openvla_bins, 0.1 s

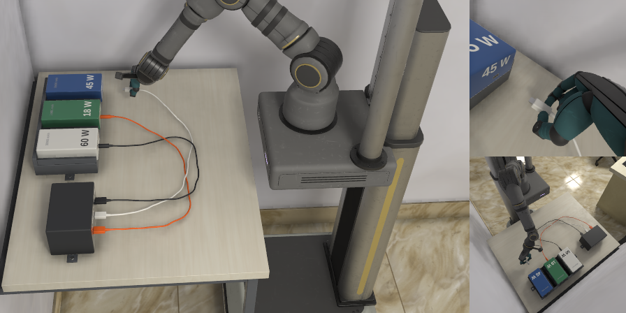R -293 -186 1935, -34 67 66, -9 -73 68, 4, tips 15 26 90, 16 48 92, 6 38 53. Base. Camera 1281, 5 -71 -70

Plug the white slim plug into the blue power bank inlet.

119 128 128 130 128 125 0 128 128 128 128 128 128 128 128 128 128 128 128
